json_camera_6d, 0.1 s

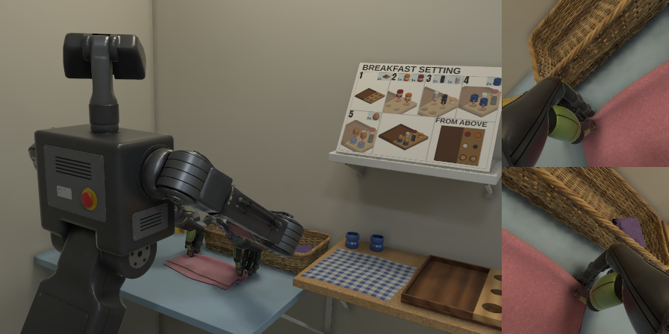R -24 336 1590, -6 98 19, 61 -11 78, 1, tips 16 32 125, 21 48 125, 8 49 126, -12 47 121, -27 49 109. L -198 302 1723, -5 98 19, -62 12 -77, 2, tips 15 -33 124, 21 -50 126, 2 -50 125, -13 -47 121, -28 -49 109. Base. Camera 707, 2 -97 -23
{"right": {"position": [-0.024, 0.336, 1.590], "rotation": [-0.788, -0.164, 0.593, 0.612, -0.113, 0.783], "gripper": 0.001, "thumb": [0.016, 0.032, 0.125], "index": [0.021, 0.048, 0.125], "middle": [0.008, 0.049, 0.126], "ring": [-0.012, 0.047, 0.121], "little": [-0.027, 0.049, 0.109]}, "left": {"position": [-0.198, 0.302, 1.723], "rotation": [0.779, 0.156, -0.607, -0.625, 0.115, -0.772], "gripper": 0.002, "thumb": [0.015, -0.033, 0.124], "index": [0.021, -0.050, 0.126], "middle": [0.002, -0.050, 0.125], "ring": [-0.013, -0.047, 0.121], "little": [-0.028, -0.049, 0.109]}, "base": [0.000, 0.000, 0.000]}

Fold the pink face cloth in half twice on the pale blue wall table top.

{"right": {"position": [-0.024, 0.336, 1.588], "rotation": [-0.789, -0.162, 0.593, 0.612, -0.118, 0.782], "gripper": 0.000, "thumb": [0.019, 0.069, 0.108], "index": [0.019, 0.029, 0.115], "middle": [0.005, 0.038, 0.120], "ring": [-0.012, 0.047, 0.121], "little": [-0.027, 0.049, 0.109]}, "left": {"position": [-0.200, 0.301, 1.722], "rotation": [0.780, 0.155, -0.607, -0.624, 0.119, -0.772], "gripper": 0.000, "thumb": [0.019, -0.069, 0.107], "index": [0.019, -0.028, 0.114], "middle": [0.004, -0.040, 0.120], "ring": [-0.013, -0.047, 0.121], "little": [-0.028, -0.050, 0.109]}, "base": [0.000, 0.000, 0.000]}
